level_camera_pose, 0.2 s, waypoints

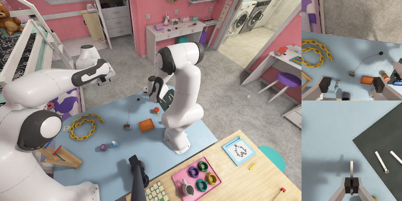R 20 857 655, 3 100 8, 98 -1 -21, 4. L -365 602 618, 0 100 0, 84 0 54, 80. Camera 904, 0 81 59, 100 0 0
R505714414503600508598499479004 L409651405500600500584500554080

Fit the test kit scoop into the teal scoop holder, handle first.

R515712411499598482600499493000
